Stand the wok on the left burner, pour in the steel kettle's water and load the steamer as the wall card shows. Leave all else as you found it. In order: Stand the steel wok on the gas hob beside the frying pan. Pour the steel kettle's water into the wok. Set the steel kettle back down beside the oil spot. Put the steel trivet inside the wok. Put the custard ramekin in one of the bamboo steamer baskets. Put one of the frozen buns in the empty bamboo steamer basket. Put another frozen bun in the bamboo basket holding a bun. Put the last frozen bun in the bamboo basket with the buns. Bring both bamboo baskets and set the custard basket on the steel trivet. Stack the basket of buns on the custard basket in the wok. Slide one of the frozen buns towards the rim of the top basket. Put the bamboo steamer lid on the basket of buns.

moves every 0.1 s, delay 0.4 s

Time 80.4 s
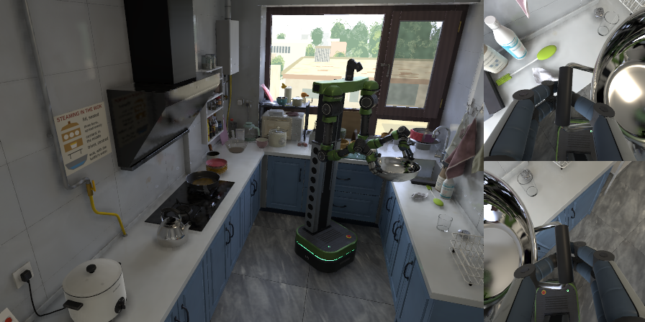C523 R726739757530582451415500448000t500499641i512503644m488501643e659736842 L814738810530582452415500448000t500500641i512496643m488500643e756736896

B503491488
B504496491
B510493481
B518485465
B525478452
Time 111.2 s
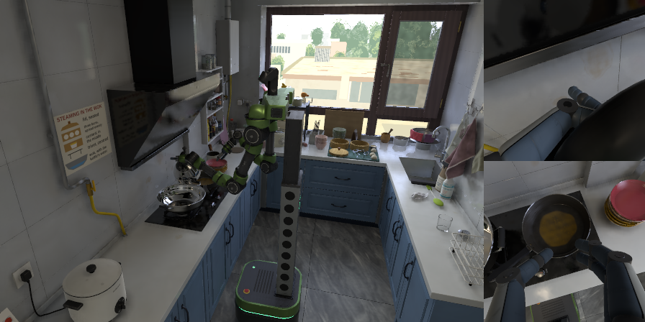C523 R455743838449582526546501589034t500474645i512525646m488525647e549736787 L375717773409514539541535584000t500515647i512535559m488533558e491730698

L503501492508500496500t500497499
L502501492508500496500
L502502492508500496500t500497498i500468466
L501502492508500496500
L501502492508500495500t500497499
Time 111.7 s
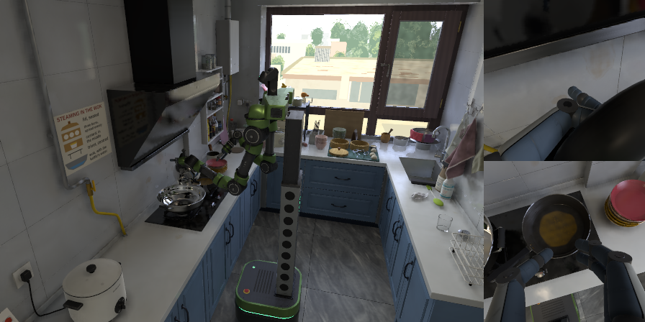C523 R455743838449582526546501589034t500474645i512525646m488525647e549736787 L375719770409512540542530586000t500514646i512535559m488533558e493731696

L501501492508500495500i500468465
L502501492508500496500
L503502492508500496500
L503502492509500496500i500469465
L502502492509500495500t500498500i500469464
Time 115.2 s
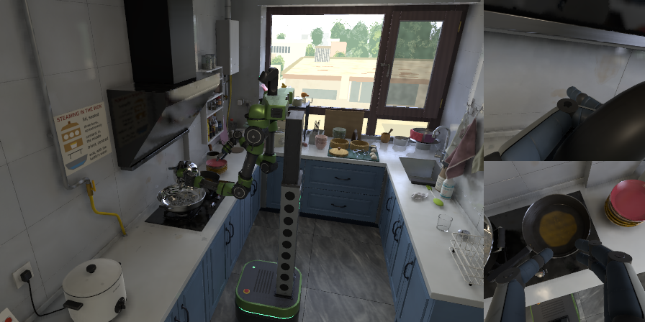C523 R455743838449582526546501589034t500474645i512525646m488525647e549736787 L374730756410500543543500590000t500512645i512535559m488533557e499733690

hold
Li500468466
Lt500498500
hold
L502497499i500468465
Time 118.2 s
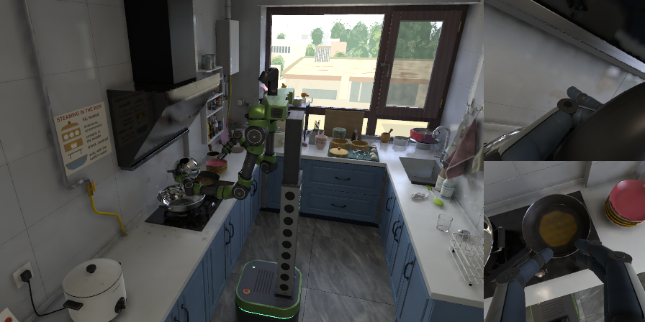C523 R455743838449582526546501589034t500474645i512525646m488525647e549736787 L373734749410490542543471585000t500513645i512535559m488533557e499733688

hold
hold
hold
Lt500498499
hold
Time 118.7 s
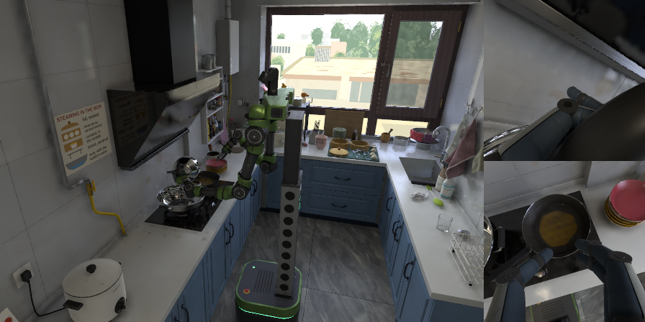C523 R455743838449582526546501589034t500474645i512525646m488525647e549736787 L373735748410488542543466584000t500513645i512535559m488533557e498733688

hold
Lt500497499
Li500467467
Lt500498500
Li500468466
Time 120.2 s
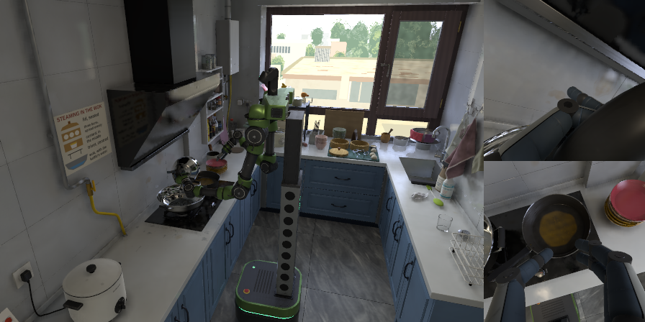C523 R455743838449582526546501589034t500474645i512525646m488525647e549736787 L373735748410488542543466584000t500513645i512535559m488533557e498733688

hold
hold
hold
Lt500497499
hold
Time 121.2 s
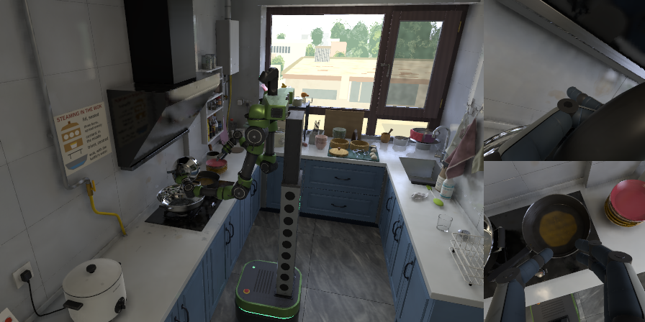C523 R455743838449582526546501589034t500474645i512525646m488525647e549736787 L373735748410488542543466584000t500512645i512535559m488533557e498733688

hold
hold
hold
hold
hold
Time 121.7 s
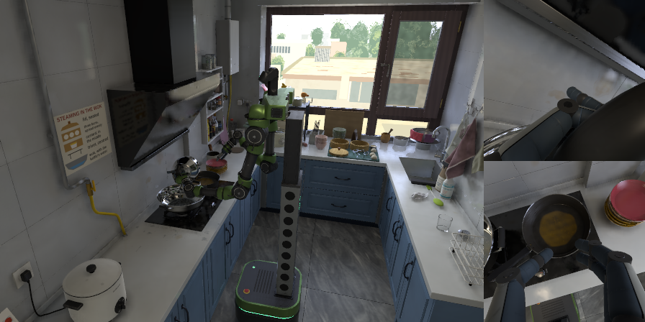C523 R455743838449582526546501589034t500474645i512525646m488525647e549736787 L373735748410488542543466584000t500512645i512535559m488533557e498733688

hold
Li500467468
hold
hold
Li500467467
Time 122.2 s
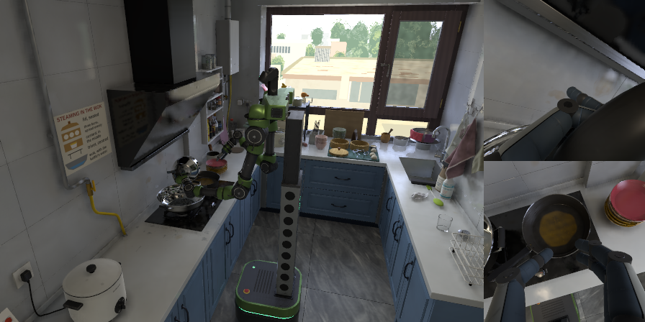C523 R455743838449582526546501589034t500474645i512525646m488525647e549736787 L373735748410488542543466583000t500512645i512535559m488533557e498733688

hold
hold
hold
hold
hold
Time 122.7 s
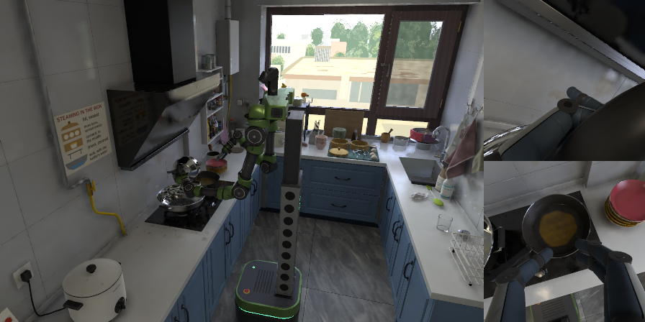C523 R455743838449582526546501589034t500474645i512525646m488525647e549736787 L373735748410488542543466583000t500512645i512535559m488533557e498733688

hold
hold
hold
hold
hold
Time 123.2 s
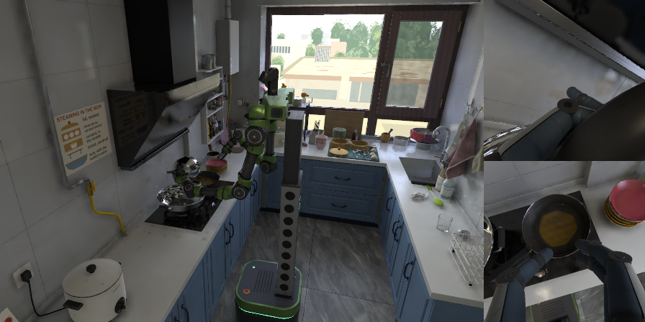C523 R455743838449582526546501589034t500474645i512525646m488525647e549736787 L373735748410488542543466583000t500512645i512535559m488533557e498733688

hold
hold
Li500467468
hold
hold
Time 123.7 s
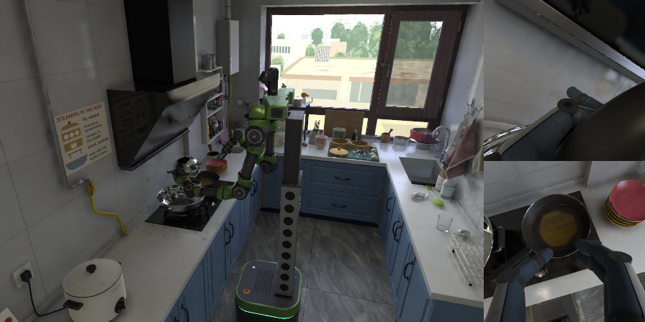C523 R455743838449582526546501589034t500474645i512525646m488525647e549736787 L373735748410488542543466583000t500512645i512535559m488533557e498733688

Li500467467
hold
hold
hold
hold
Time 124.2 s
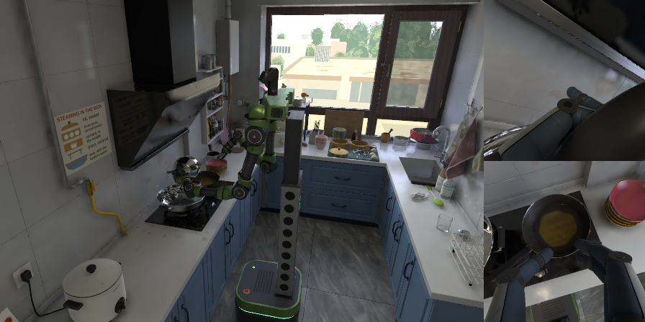C523 R455743838449582526546501589034t500474645i512525646m488525647e549736787 L373735748410488542543466583000t500512645i512535559m488533557e498733688

hold
hold
hold
hold
hold
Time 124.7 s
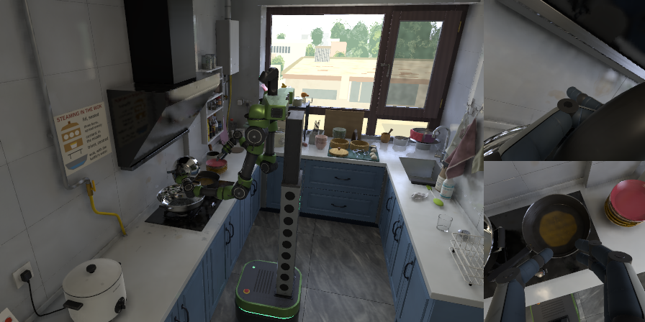C523 R455743838449582526546501589034t500474645i512525646m488525647e549736787 L373735748410488542543466583000t500512645i512535559m488533557e498733688

hold
hold
hold
Li500467468
hold
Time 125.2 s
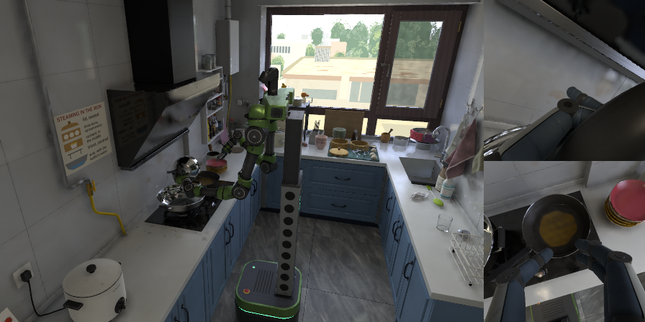C523 R455743838449582526546501589034t500474645i512525646m488525647e549736787 L373735748410488542543466583000t500512645i512535559m488533557e498733688

hold
Li500467467
hold
hold
hold
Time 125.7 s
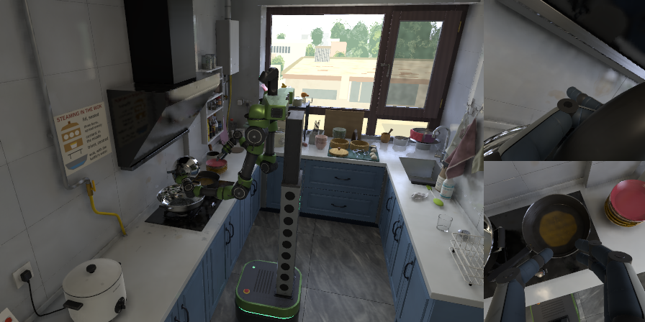C523 R455743838449582526546501589034t500474645i512525646m488525647e549736787 L373735748410488542543466583000t500512645i512535559m488533557e498733688

hold
hold
hold
hold
hold
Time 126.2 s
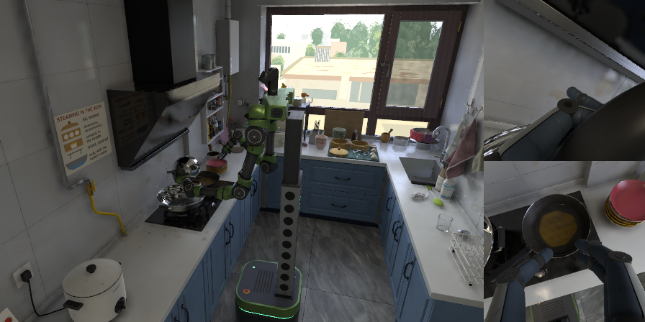C523 R455743838449582526546501589034t500474645i512525646m488525647e549736787 L373735748410488542543466583000t500512645i512535559m488533557e498733688

hold
hold
hold
Li500467468
hold
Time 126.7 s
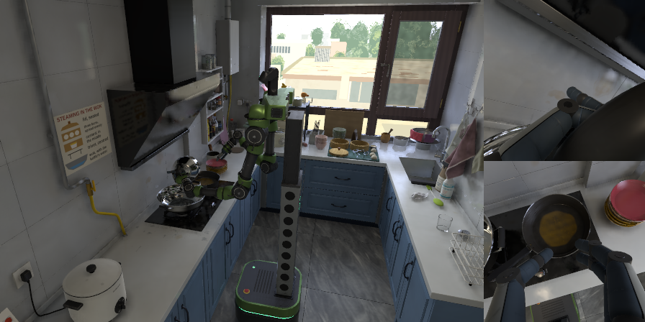C523 R455743838449582526546501589034t500474645i512525646m488525647e549736787 L373735748410488542543466583000t500512645i512535559m488533557e498733688

hold
Li500467467
hold
Lt500498499
L502495500502500497500
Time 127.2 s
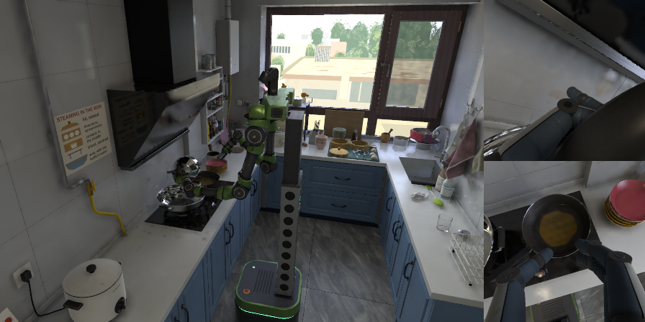C523 R455743838449582526546501589034t500474645i512525646m488525647e549736787 L373735748410488542543466583000t500512645i512535559m488533557e498733688

L502491501499500497500
L502485502494500497500t500498500
L501479503488499498500
L501474503484498498500t500499500i500468466
L501471503481498498500
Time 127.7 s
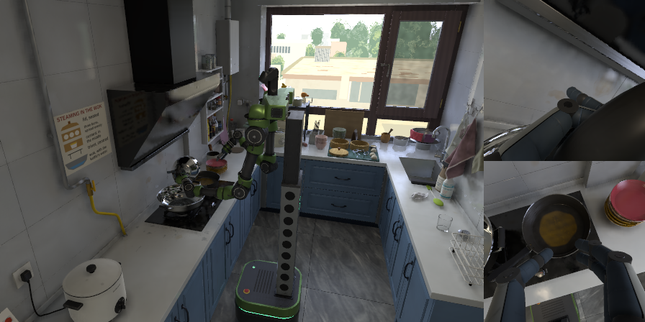C523 R455743838449582526546501589034t500474645i512525646m488525647e549736787 L373734748410489542543467584000t500512644i512535558m488533557e499733688

L501469502480498498500t500498500
L501470501479498498500t500498501
L501471499479497497500i500469465
L501474496479496497500i500468465
L501477492480494497500i500468466
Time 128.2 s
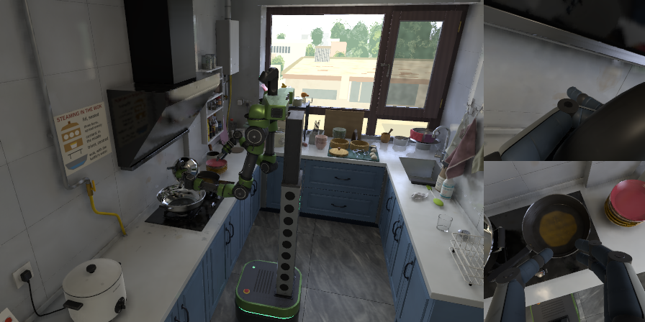C523 R455743838449582526546501589034t500474645i512525646m488525647e549736787 L373725750409499542542492590000t500513644i512535558m488533557e500733688

L500480487480494497500t500497499
L500483484480493496500
L500484482479492496500
L501486478480491495500
L503486474480490495500t500497499i500468467
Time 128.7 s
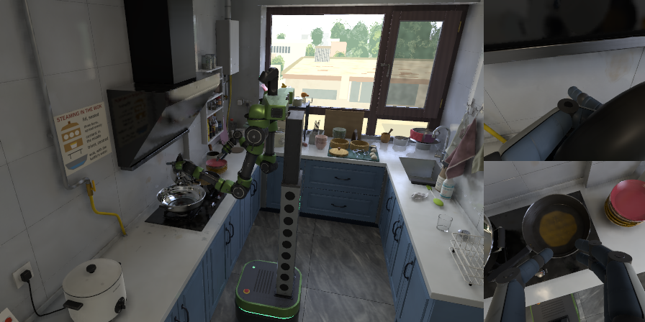C523 R455743838449582526546501589034t500474645i512525646m488525647e549736787 L373716748407511535536524590000t500514646i512535558m488533557e497733690

L505487467481488494500
L507489460483486493500i500468467
L509491452485483492500
L511493445487481492500
L513495439489479492500
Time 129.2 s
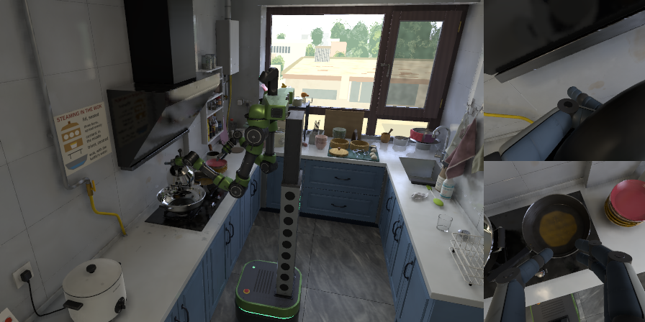C523 R455743838449582526546501589034t500474645i512525646m488525647e549736787 L372711739404521517526551582000t500513645i512535558m488533557e494732691

L514496435491478491500
L515497433492478491500i500468468
L516497433493478491500
L516498433493478491500
L516498433493477492500
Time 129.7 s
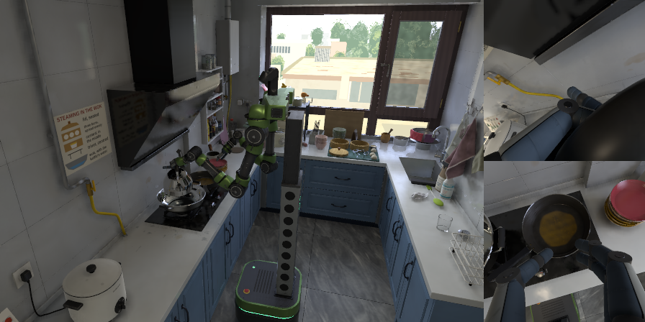C523 R455743838449582526546501589034t500474645i512525646m488525647e549736787 L376710716405529487510566574000t500513645i512534558m488533557e494732690

L515498433493477492500i500468468
L515498433493477492500
L514498433494477492500
L514499433494478492500
L514504435494478492500t500497499
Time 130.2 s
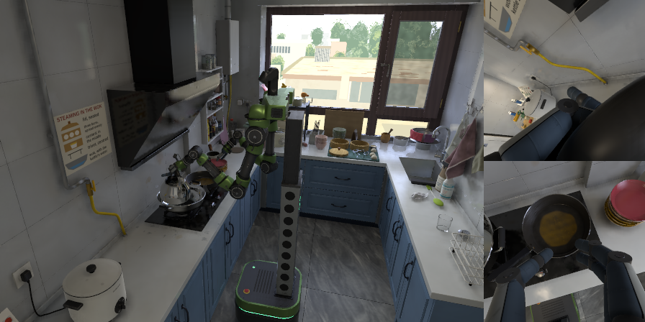C523 R455742838449582526546500589034t500474645i512525646m488525647e549736787 L381710687417533454493575566000t500513645i512534558m488533557e494732688

L514512439494478492500m500466460
L513526450495479492500m500470461
L510541465497482493500m500468460
L508553480499485494500m500464460
L506559492500488495500t500498499i500469467m500460460
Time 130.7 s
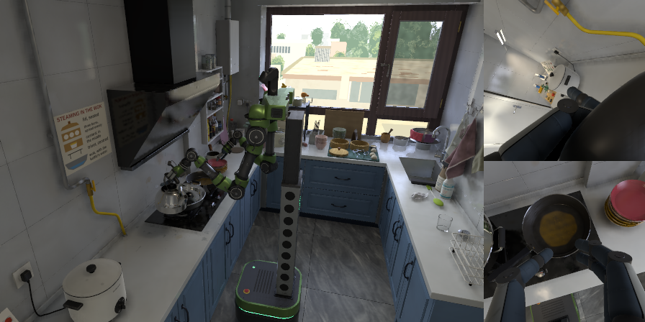C523 R455742838449582526546500589034t500474645i512525646m488525647e549736787 L386711658439532427481583552000t500513645i512534558m488533557e492731685

L505561499501490495500m500456460
L503559504501492496500m500452461
L502555508502494497500m500463461
L500550513i500469466m500468462
L498543516503498498500t500498500m500470463
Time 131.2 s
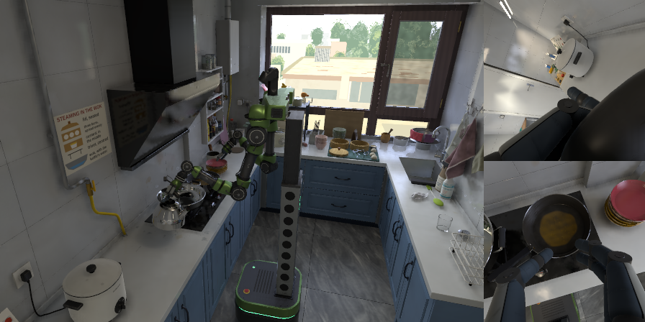C523 R455742838449582526546500589034t500474645i512525646m488525647e549736787 L389733648459531414477587543000t500513644i512534558m488533557e496733684

L496539518
L496533516503500499500t500498501i500470465
L496527512
L496521507
L494516505t500497500
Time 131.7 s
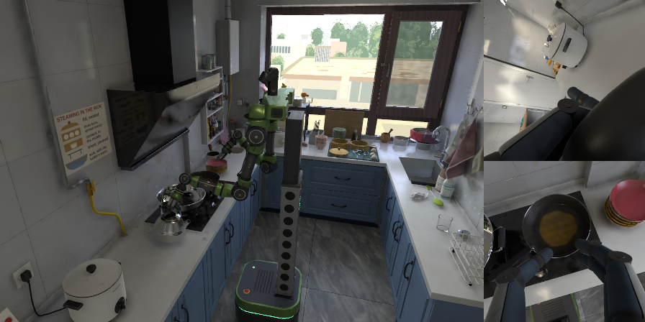C523 R455742838449582526546500589034t500474645i512525646m488525647e549736787 L388754652465531411477589540000t500514645i512534558m488533557e497733685

L492512505t500497499
L490511505m500469464
L488508504i500471464
L488507504
L491505503t500497500
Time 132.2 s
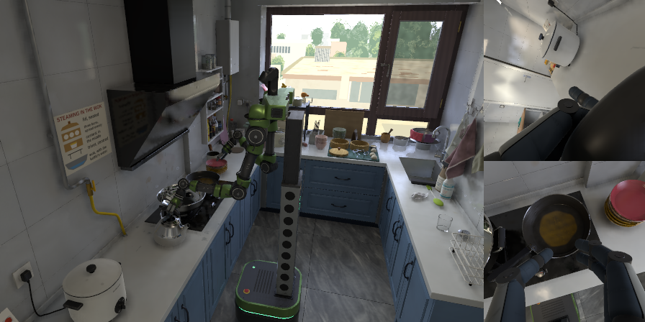C523 R455742838449582526546501589034t500474645i512525646m488525647e549736787 L385764656465532412477588541000t500516646i512534557m488533557e495732686

hold
Lm500467462
Lt500497500i500471464m500463461
Lm500459461
Lt500497500m500456460
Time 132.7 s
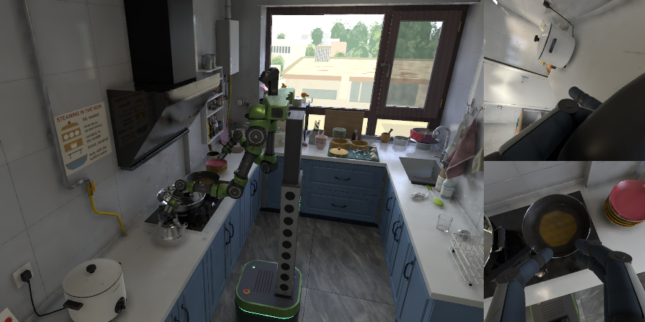C523 R455742838449582526546501589034t500474645i512525646m488525647e549736787 L381766658465533412477588542000t500516646i512534557m488533556e490731687

Lt500497501m500453460
Lm500451462
Lt500496500
Lm500451463
Li500470465
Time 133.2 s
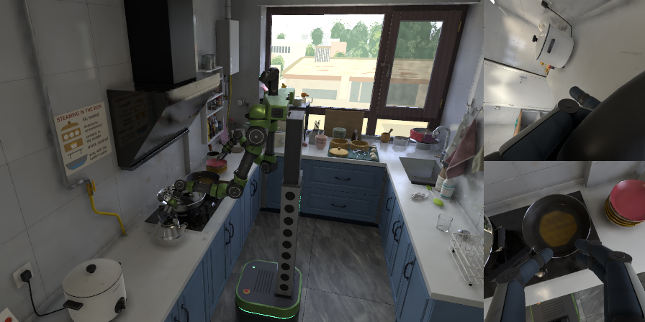C523 R455743838449582526546501589034t500474645i512525646m488525647e549736787 L381766658465534413478587543000t500517647i512534557m488533556e490731687

Lm500450464
Lt500495499
Lt500495498i500470466m500450465
hold
Li500469466
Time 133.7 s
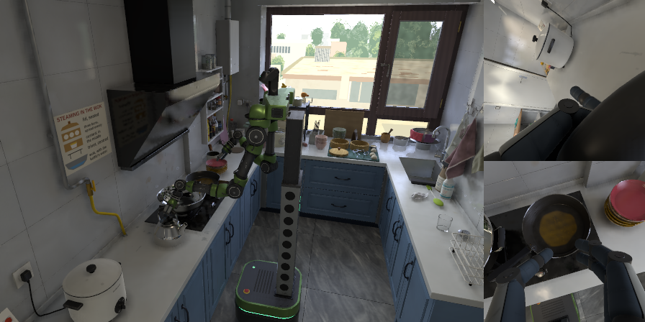C523 R455742838449582526546501589034t500474645i512525646m488525647e549736787 L380766658465534413477587543000t500518648i512534557m488533556e489731687

Lm500449465
Li500469467m500449466
Lt500496499
hold
hold
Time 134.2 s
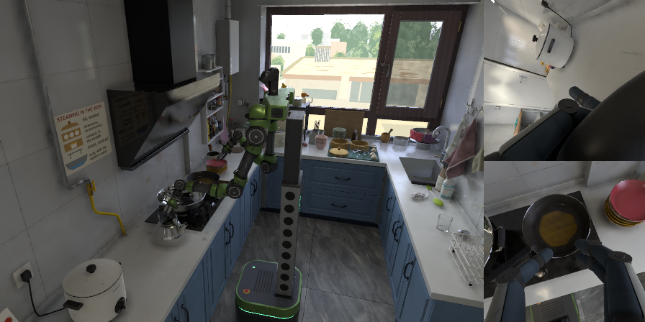C523 R455742838449582526546501589034t500474645i512525646m488525647e549736787 L380766658465534413477587543000t500516646i512534557m488533556e489730687

Li500469468
Lm500449467
Lt500497499
hold
Li500469467
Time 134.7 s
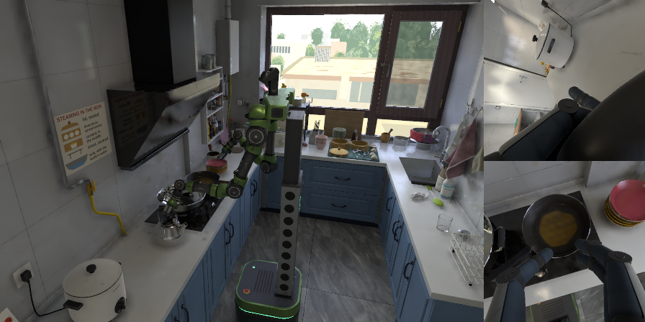C523 R455742838449582526546501589034t500474645i512525646m488525647e549736787 L380766658465534413477587543000t500515646i512534557m488533556e489730687

Lt500497499
Lm500449466
Lt500497500i500470466
hold
Lm500449465
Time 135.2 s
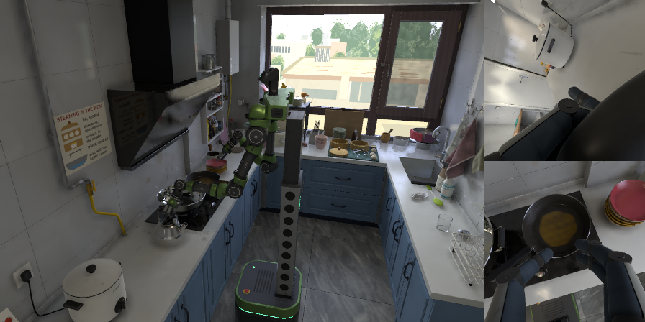C523 R455742838449582526546501589034t500474645i512525646m488525647e549736787 L380766658465534413477587543000t500515645i512534557m488533556e489730687

Lt500497500
Lm500450465
Lt500496500m500450464
hold
Lt500496499i500469467
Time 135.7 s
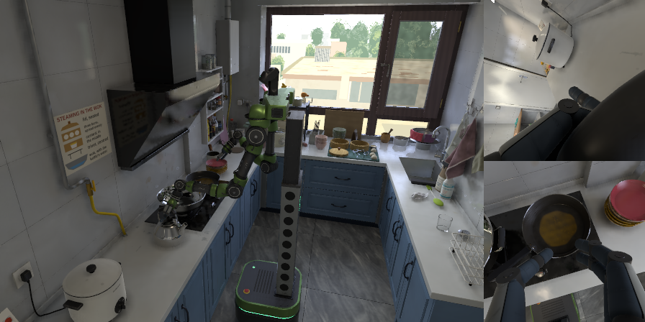C523 R455742838449582526546501589034t500474645i512525646m488525647e549736787 L380766658465534413477587543000t500515646i512534557m488533556e489730687

Lm500450465
hold
Lt500496499m500449465
hold
Li500469468m500449466
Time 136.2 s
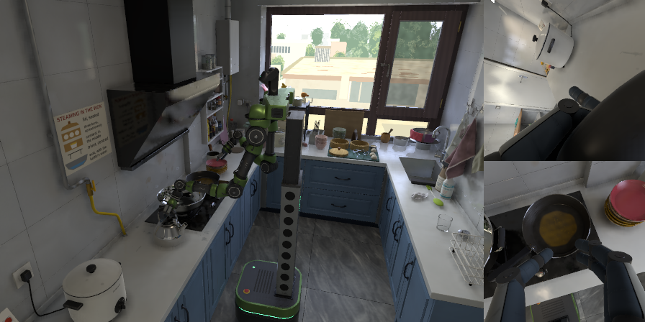C523 R455742838449582526546501589034t500474645i512525646m488525647e549736787 L380766658465534413477587543000t500515646i512533557m488533556e489730687

hold
hold
hold
Lt500497499
Lm500449467
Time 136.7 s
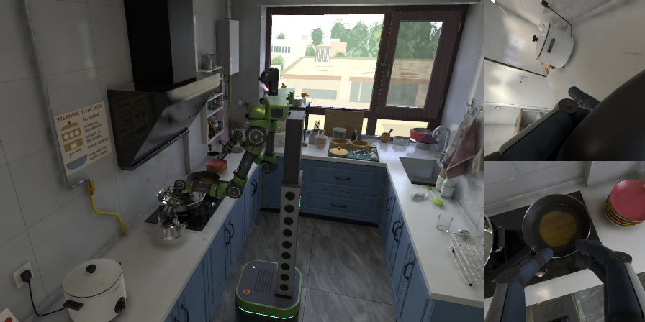C523 R455742838449582526546501589034t500474645i512525646m488525647e549736787 L380766658465534413477587543000t500515646i512533557m488533556e489730687

hold
Lt500497499m500449466
L502500499497500501500
L502498499494500502500i500469467
L502496499490500503500t500498500m500449465
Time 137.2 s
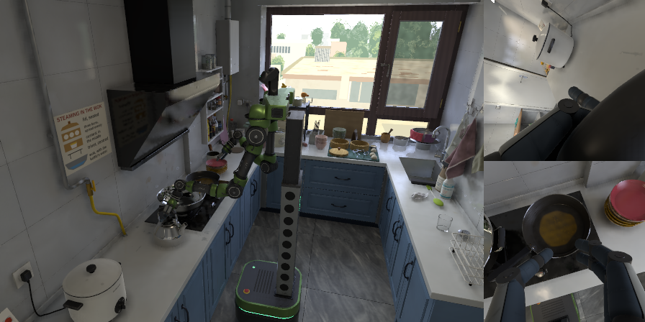C523 R455742838449582526546501589034t500474645i512525646m488525647e549736787 L380766658465534413477587543000t500515645i512533557m488533556e489730687

L502494499488500504500
L502493499486500504500t500497501m500450465
L502493499485500504500i500470466m500450464
L502492499484500505500
L502492499484500505500t500496500
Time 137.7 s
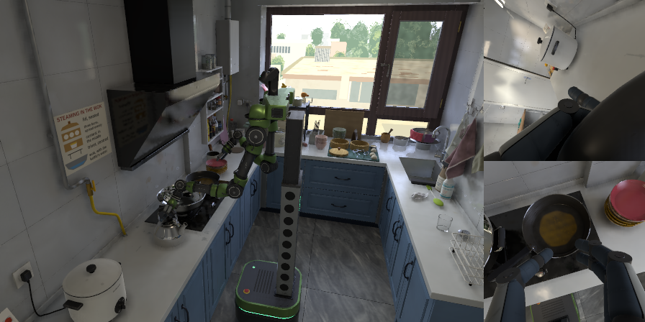C523 R455742838449582526546501589034t500474645i512525646m488525647e549736787 L380765658464526410475590536000t500515645i512533557m488533556e490731688

L502492500484500505500m500450465
L502492500484500505500i500469467
L502492500485500505500m500449465
L502493501485500504500t500495499m500449466
L502493501487500504500
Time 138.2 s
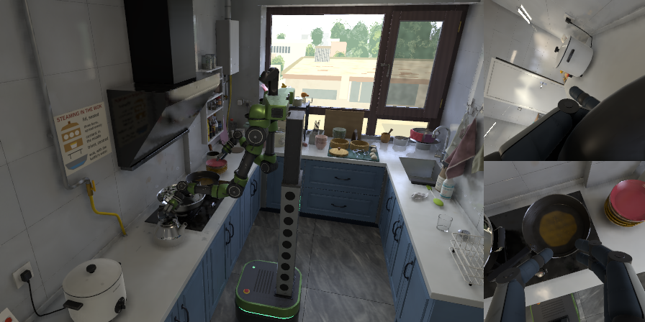C523 R455742838449582526546501589034t500474645i512525646m488525647e549736787 L380760658463504407468593517000t500516647i512533557m488533556e490731689

L502494501489500503500t500495498i500469468
L502496500492500503500
hold
Lm500449467
hold
